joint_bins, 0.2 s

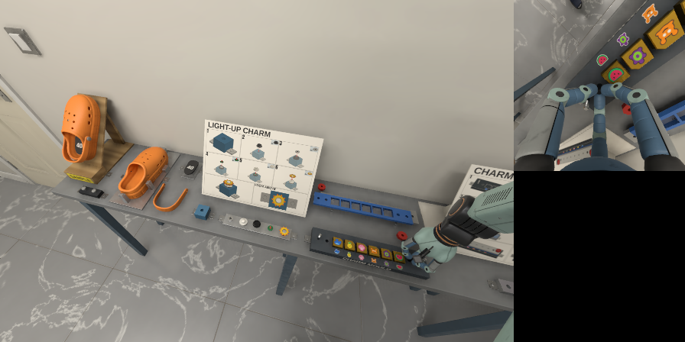R joints 23 34 112 5 29 -43, 399 -181 46, -2 0 -100, 96 27 -2, 5, tips 0 -12 145, 9 6 145, -7 4 145. Torso joints 283. Base. Camera 48 230 730, 63 17 -76, 26 -97 0

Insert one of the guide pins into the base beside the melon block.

128 128 128 128 128 128 0 128 123 131 134 132 131 122 131 131 128 128 128 128
